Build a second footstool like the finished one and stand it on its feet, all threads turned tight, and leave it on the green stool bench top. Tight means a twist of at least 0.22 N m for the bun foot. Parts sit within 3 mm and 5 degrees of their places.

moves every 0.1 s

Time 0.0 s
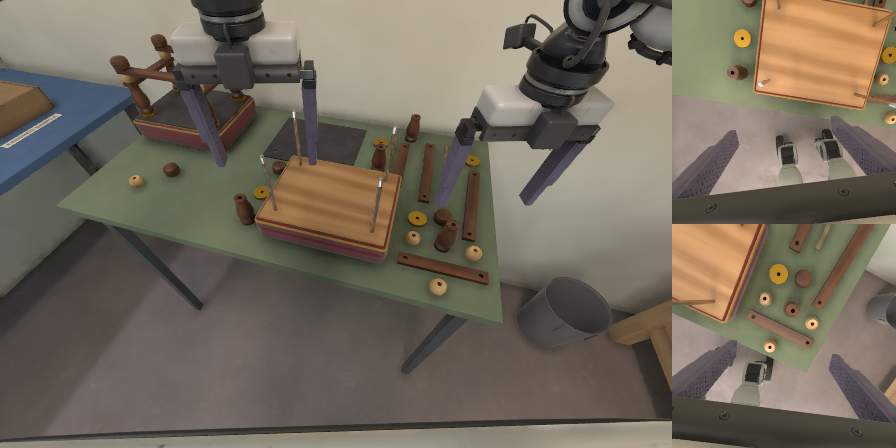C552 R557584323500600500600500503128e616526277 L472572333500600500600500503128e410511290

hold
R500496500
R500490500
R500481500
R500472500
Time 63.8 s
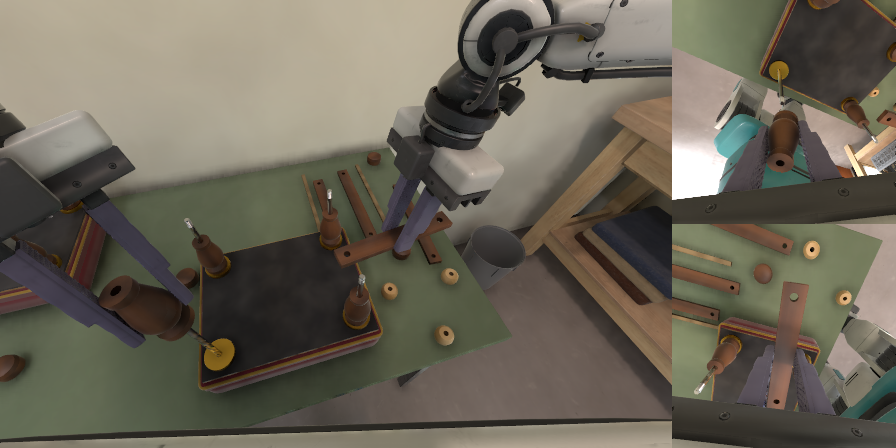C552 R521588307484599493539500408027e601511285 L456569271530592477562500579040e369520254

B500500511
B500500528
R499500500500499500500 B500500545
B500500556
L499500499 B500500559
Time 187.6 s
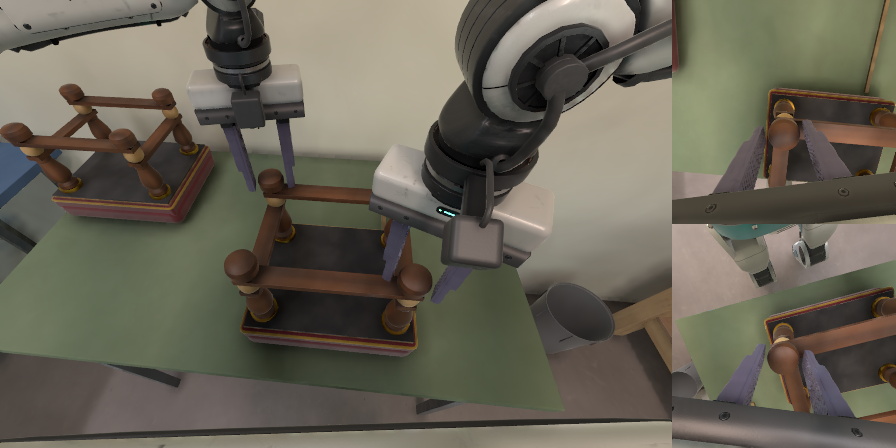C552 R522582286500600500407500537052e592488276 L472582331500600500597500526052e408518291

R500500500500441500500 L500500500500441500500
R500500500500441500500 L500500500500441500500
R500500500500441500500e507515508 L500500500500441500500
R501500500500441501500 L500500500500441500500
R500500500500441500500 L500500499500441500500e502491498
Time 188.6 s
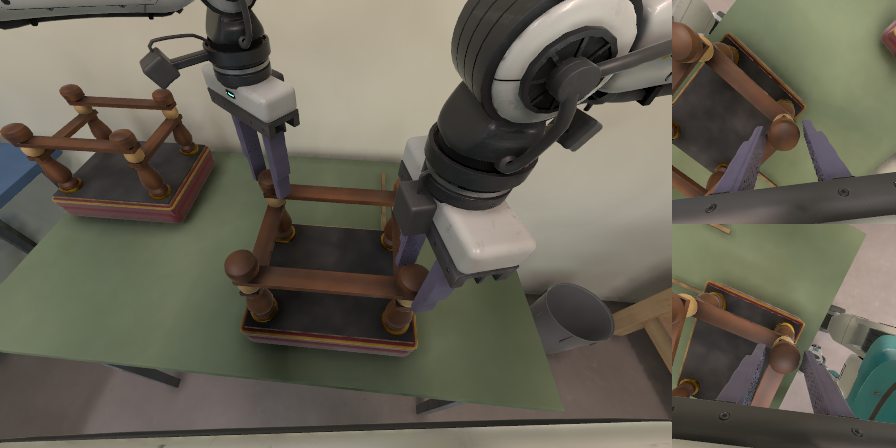C552 R523583286500600500517500401052e597506285 L472583331500600499428501569052e410510289

R500500500500441500500 L501500500500441501500
R500500499500441500500 L500499500500441501500
R500500500500441500500e501511504 L500500500501441500500
R500500501500441500500 L500500500501441500500
R500500500500441500500 L500500500500441500500
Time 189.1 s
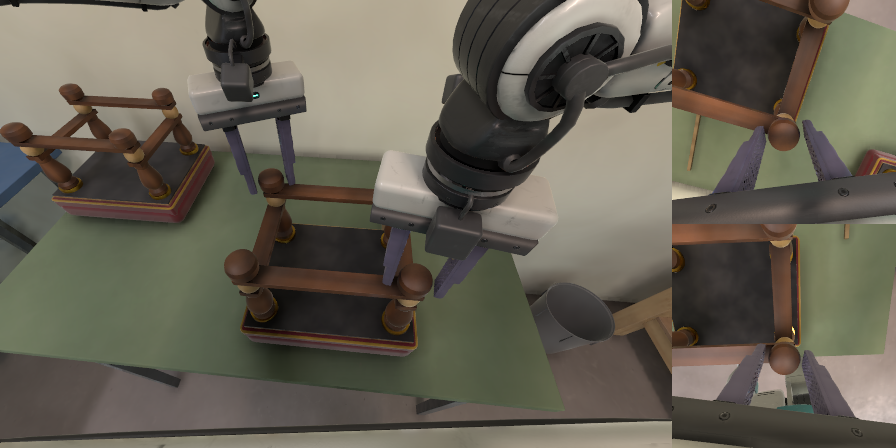C552 R523582286500600500596500473052e598512287 L472583331500600500406500465052e412504287

R500500500500441500500e500510504 L500500500500441500500e506487496
R500500500500441500500 L500500500500441500500
R500500500500441500500 L500499500500441500500
R500501500500441500500e499510503 L500500500500441500500
R500500500500447500500 L500500500500447500500
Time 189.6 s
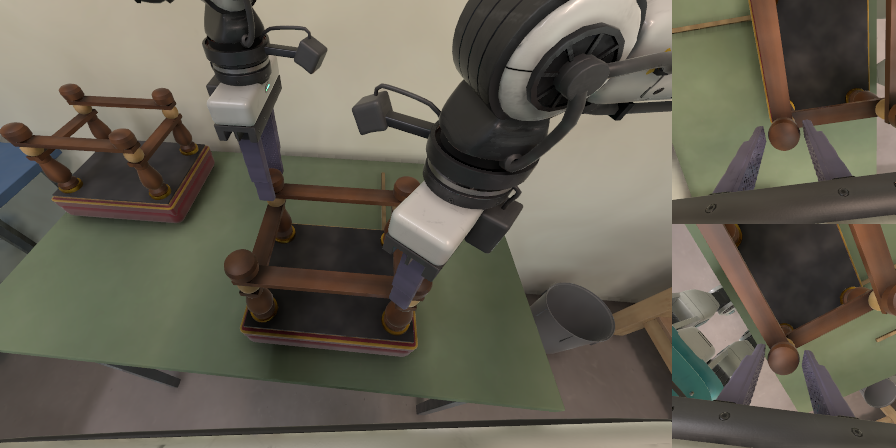C552 R523582286500600500567501574052e598518289 L472582331500600500490500400052e415498285

R500500500501457500500 L500500500500458500500
R500500500501472500500 L499500500500473500500
R500500500500488500500 L500500500499488500500
hold
hold
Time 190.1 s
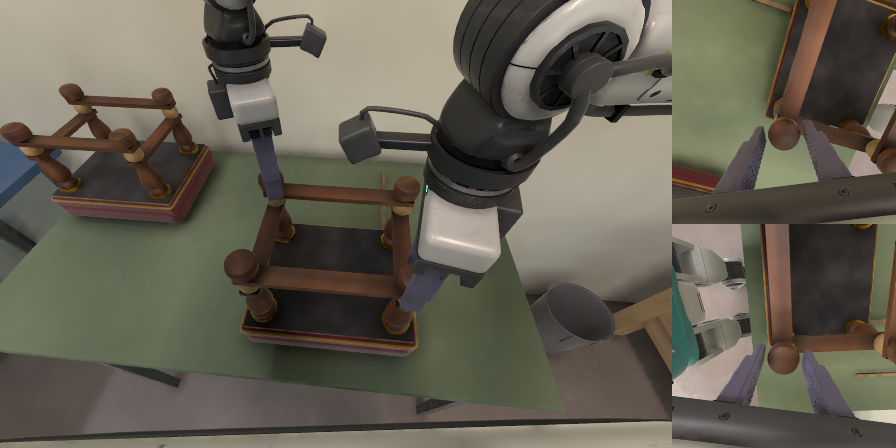C552 R523582286499600500528500596052e598521290 L472582331500600499534499406052e416495284

R500500500500501500460 L500500500500501500460
R500500500500500500460 L500500500500500500460
R500500500500500500460 L500500500500500500460
hold
hold
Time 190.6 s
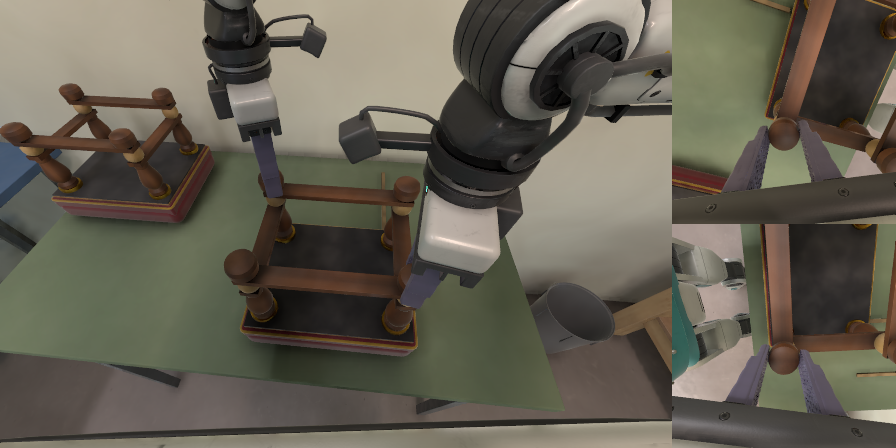C552 R523582286499600500529500596041e598521290 L472582331500600500533500406040e417495284

R500500500500500500490 L500500500501500500490
R500500500500502500490 L500500500500502500490
R500500500500514500490e499495499 L500500500500514500490
R500500500500528500500 L500500500500528500500
R500500500500542500500 L500500500500542500500
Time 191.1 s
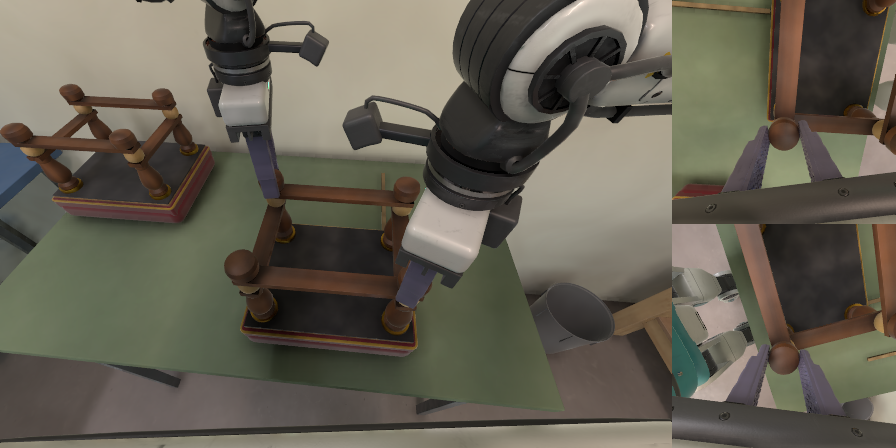C552 R523583286499600500555500583040e598519290 L472583331500600500504500400040e416497285

R500500500500553500500e500490497 L500500500500553500500
R500500500500558500500 L500500500500558500500
R500500500500559500500e500487496 L500500500500559500500e495509503
R500500500500559500500 L500500500500559499500
R500500500500559500500 L500500500500559499500
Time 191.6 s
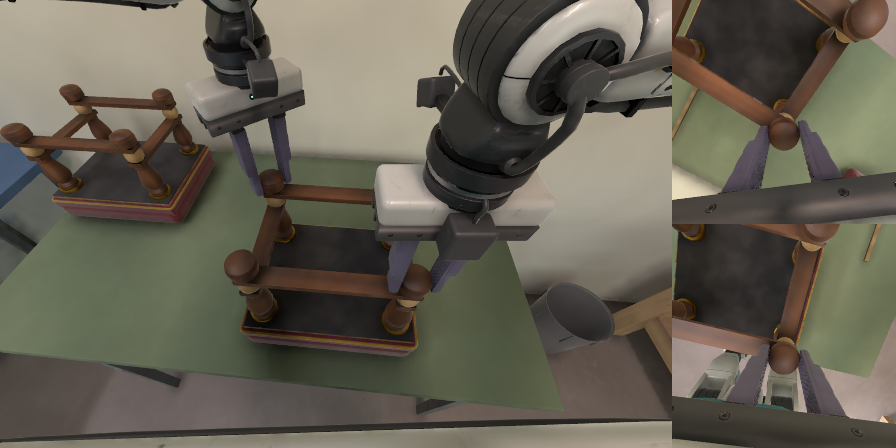C552 R523583286500600500599500489040e598514288 L472583331500600500413500450040e412503287

R500500500499559500500e500487495 L500500500500559500500
R500500500499559500500 L500500500500559500500
R500500500500559500500 L500500500500559500500
R500500500500559500500e498487496 L500500500499559500500e497509501
R500500500500559500500 L500500500499559500500
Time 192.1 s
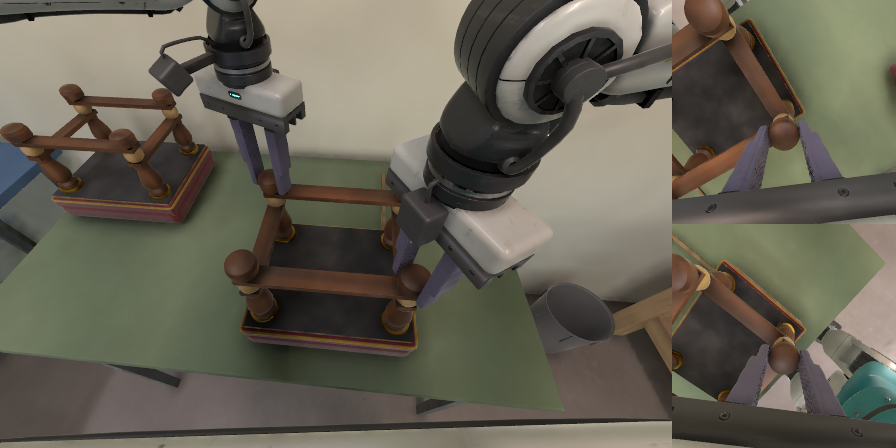C552 R523583286500600500544500410040e598507285 L472583331500600500411500547040e410509289

R500500500500559500500 L500500500500559500500
R499500500499559500500e497486494 L500500500500559499500
R499500500499559500500 L500500500499559499500e499506502
R499500500500559500500 L500500500499559500500
R499500500500559500500 L500500500499559500500
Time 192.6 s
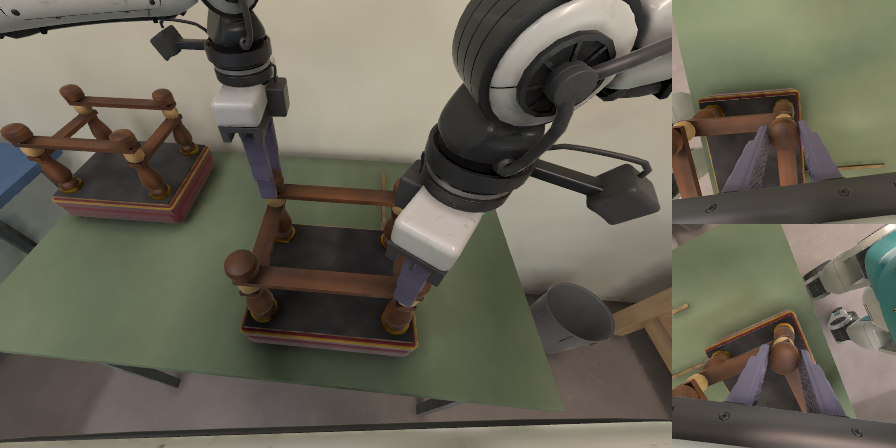C552 R523583286500600500430500428040e596499282 L472583331499600500514500599040e409513290

R499500501499559500500e496486493 L500500500499559500500
R499500501500560500500 L500500500499559500500
R499500501500560500500 L500500500499559500500
R500500501500559500500e495483490 L500500500499559500500e500505501
R500500501500559500500 L500500500499559500500
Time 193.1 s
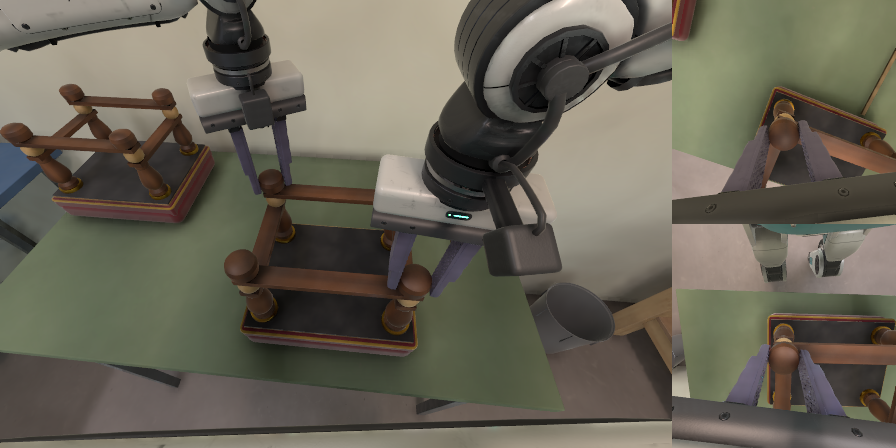C552 R523583286500600499405500532040e593491278 L472583331500600500595500531040e408517291

R500500501501559500500 L500500500499559500500
R500500501501559500500 L500500500500559500500
R500500501500557500500e488480487 L500500500500557500500
R500500501500548500500 L500500500500548500500
R500500501500535500500 L500500500500536500500
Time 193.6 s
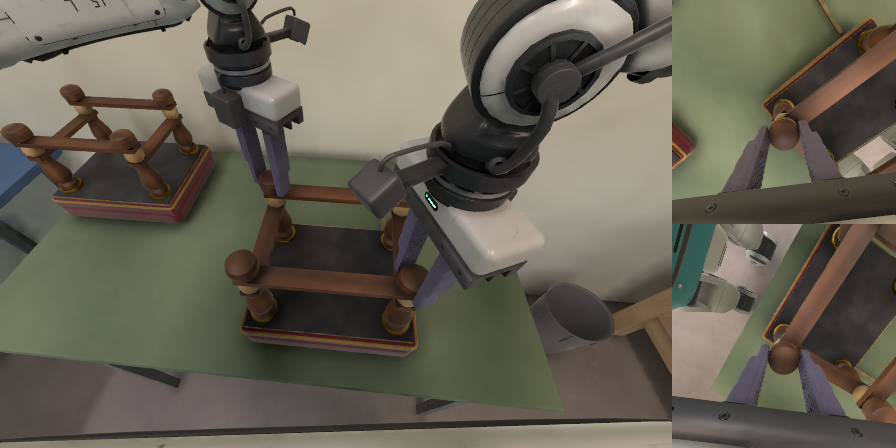C552 R523583286499600500469500595040e589482271 L472583331500600500582500442040e408521292

R500500501500519499500 L500500500500520500500
R500500501500507499500
R500500501500501500500
hold
R500500501500499500512 L500500500500500500512
hold
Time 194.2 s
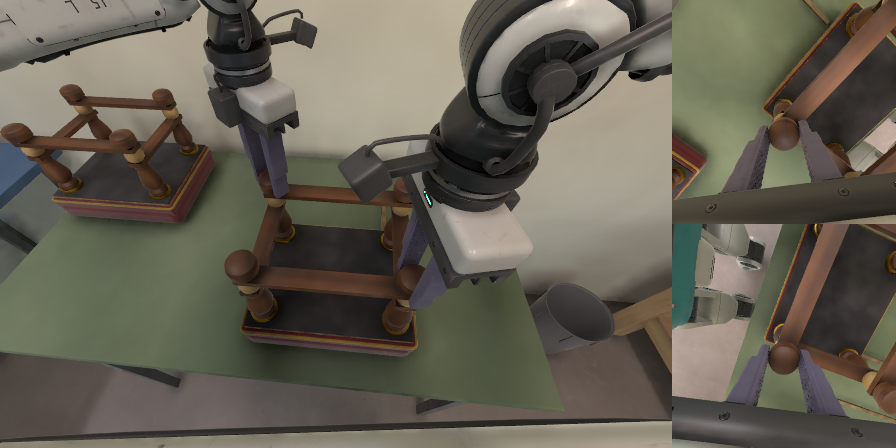C552 R523583286500600500487500599040e587480270 L472583331500600500570500429040e408522292

hold
hold
hold
R500500499
R500500499500497500500 L500500500500498500500
